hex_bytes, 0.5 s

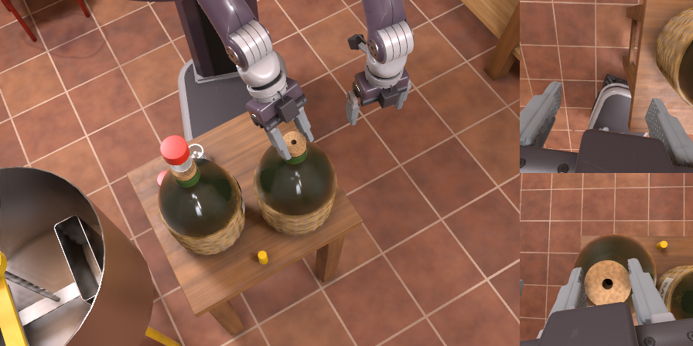R 1 892 472, 32 86 -39, -77 0 -64, 47. L 170 963 584, 0 100 0, -94 0 -34, 94. Base. Camera 1219, -7 91 42, 100 7 0

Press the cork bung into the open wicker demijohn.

8507FF7947FB7F77F757B80E7FA808800800800000800800800
